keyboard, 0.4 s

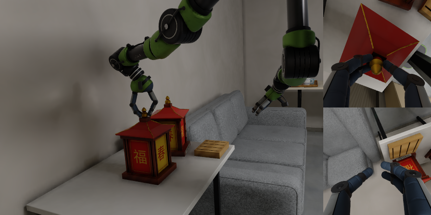R 448 321 1330, -57 76 31, -62 -15 -77, 16, tips 0 -17 145, 12 16 147, -12 16 147. L -89 234 1099, 1 100 -1, 100 -1 -8, 20, tips 0 20 145, 12 -17 146, -12 -18 146. Base. Camera 1299, -2 19 98, 100 8 0

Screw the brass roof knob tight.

R> x1 L> q6 x1 thumb 0 4 1 index 0 -1 0 middle 0 -2 1
